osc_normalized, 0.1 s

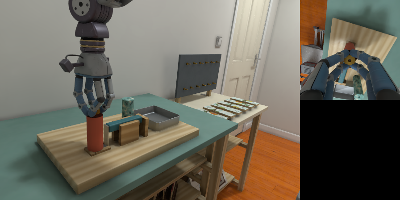R 564 -569 156, 0 0 -100, 30 -96 0, 0, tips 19 -9 146, 18 7 146, -18 7 145, -18 -8 146. Base. Camera 809 -100 347, -66 -69 -29, -73 68 6

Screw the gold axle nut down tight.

[0.000, 0.000, 0.000, 0.003, -0.005, -0.331, 1.00, 0.000, 0.000, 0.000, 0.000, 0.000, 0.000, 0.000, 0.000, 0.000, 0.000, 0.000, 0.000, 0.000, 0.000, 0.000]
